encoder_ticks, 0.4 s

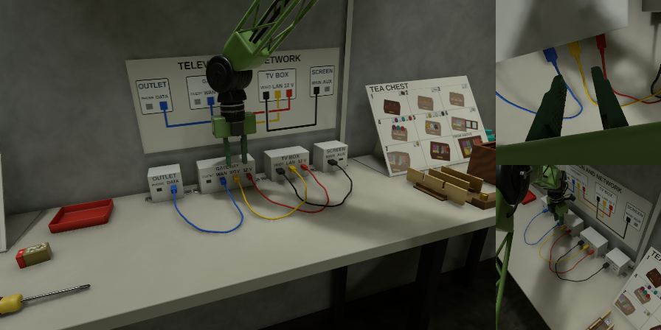R joints 0 49 81 0 50 39, 993 -8 95, 0 0 -100, -64 -77 0, 34. Torso joints 597. Base. Camera 549 554 361, 55 -76 -35, -82 -57 -6
2053,2603,2971,2048,2615,2493,34,597,0,0,2048

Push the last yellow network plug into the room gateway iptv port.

2020,2528,3051,2046,2612,2528,94,596,0,0,2048
